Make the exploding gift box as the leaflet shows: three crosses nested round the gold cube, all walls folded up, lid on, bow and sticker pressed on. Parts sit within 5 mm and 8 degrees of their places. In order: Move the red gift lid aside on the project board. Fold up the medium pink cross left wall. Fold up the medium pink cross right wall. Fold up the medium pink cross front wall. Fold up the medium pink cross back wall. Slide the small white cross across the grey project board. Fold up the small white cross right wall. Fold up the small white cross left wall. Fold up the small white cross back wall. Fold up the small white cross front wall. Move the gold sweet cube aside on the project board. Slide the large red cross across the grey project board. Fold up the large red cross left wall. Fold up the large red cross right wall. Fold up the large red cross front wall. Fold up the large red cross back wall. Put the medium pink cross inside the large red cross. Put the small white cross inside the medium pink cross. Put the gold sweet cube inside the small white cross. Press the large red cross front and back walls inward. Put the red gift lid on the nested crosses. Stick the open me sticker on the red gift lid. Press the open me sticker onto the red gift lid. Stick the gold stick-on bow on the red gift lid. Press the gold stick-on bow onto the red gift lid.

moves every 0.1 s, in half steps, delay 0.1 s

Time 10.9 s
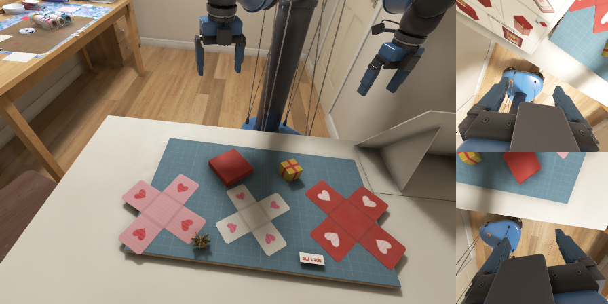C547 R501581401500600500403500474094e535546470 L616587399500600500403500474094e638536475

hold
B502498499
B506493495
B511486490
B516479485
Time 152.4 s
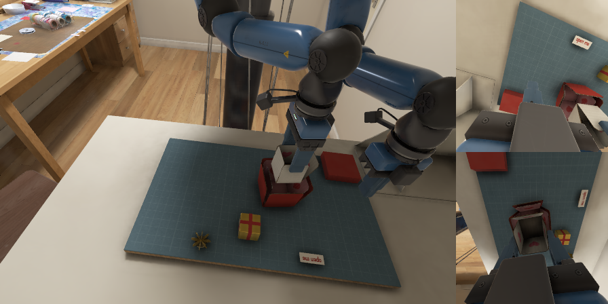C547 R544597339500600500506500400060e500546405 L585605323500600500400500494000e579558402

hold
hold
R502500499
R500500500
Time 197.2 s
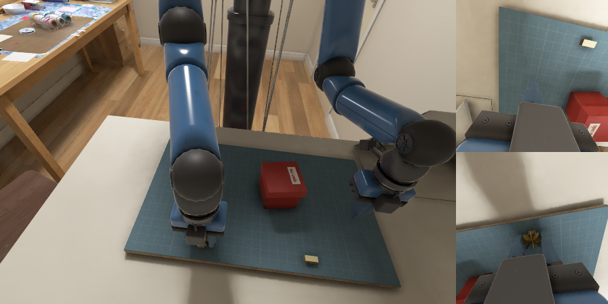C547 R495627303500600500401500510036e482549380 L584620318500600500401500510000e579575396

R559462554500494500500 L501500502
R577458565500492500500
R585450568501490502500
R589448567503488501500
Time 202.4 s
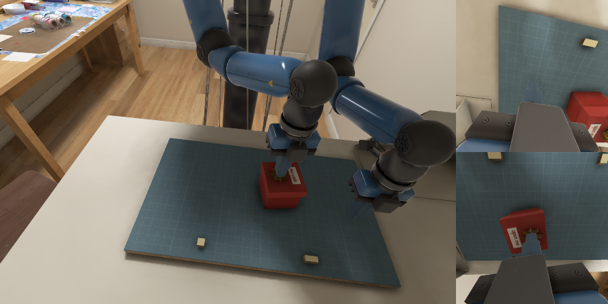C547 R540608338500600500400500492000e499566404 L584621318500600500401500510000e579575396

R422472524470500503540 L501498502499500498540
R404476532463500504540 L499498503500498500540
R403476530466500505540 L498498501500500500540
R421480523472500504527 L498498501500500500540
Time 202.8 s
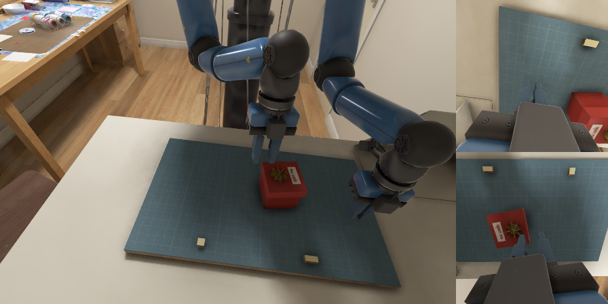C547 R526601342499598481400497492033e490576416 L584621318500600500401500511018e579575397

R444488515480502504500 L500500500500500500528
R473494508489502504500
R492498502496500502500
hold
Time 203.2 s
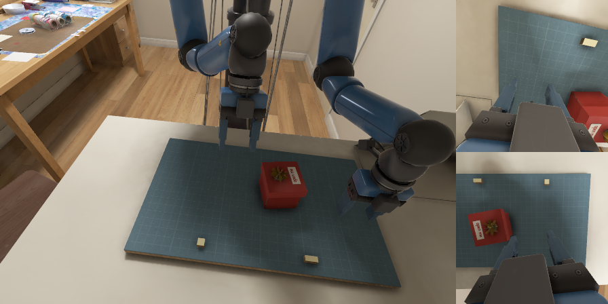C547 R513598345496594466400494494060e482581427 L584621318500600500401500511060e579575397

hold
hold
hold
hold
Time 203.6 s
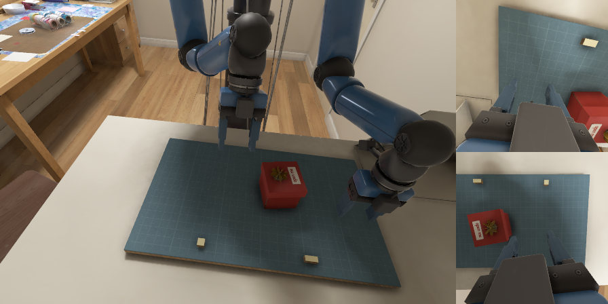C547 R513598345496594466400494493060e482581427 L584621318500600500401500511060e579575397

hold
hold
hold
hold
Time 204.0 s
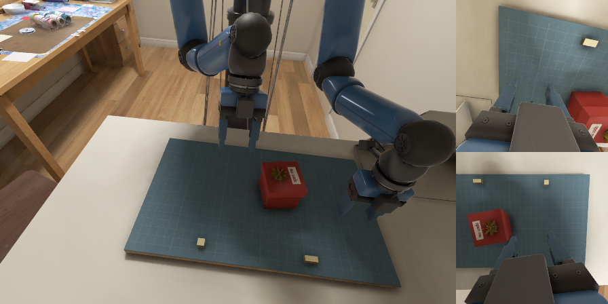C547 R513598345496594466400493494060e482581427 L584621318500600500401500511060e579575397

hold
hold
hold
hold
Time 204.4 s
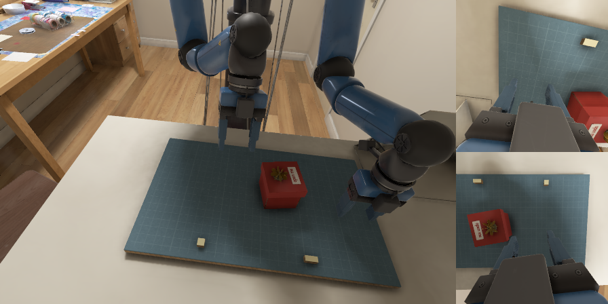C547 R513598345496594466400494494060e482581427 L584621318500600500401500511060e579575397

done
